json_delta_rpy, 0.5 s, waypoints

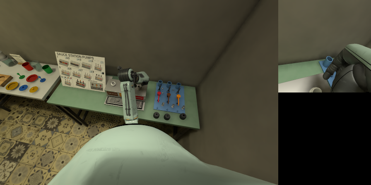R 626 -86 178, 17 7 -98, 45 -90 1, 28, tips 19 24 148, 19 89 150, 8 52 89, -13 48 80. Base. Head -8 56. Camera 100 -10 845, 55 -8 -83, -14 -99 0

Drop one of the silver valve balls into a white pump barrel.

{"arm": {"position": {"x": 0.7, "y": 0.0, "z": 1.9}, "rotation": {"roll": 0.0, "pitch": 0.1, "yaw": 0.0}, "grip": 0.25, "thumb": {"thumb_x": 0.1, "thumb_y": -0.1, "thumb_z": 0.0}, "index": {"index_x": -0.3, "index_y": 0.1, "index_z": -0.1}, "middle": {"middle_x": -0.1, "middle_y": -0.1, "middle_z": -0.5}, "ring": {"ring_x": 0.0, "ring_y": 0.0, "ring_z": 0.1}}, "base": {"forward": 0.1, "left": 0.0, "turn_left": 0.0}}
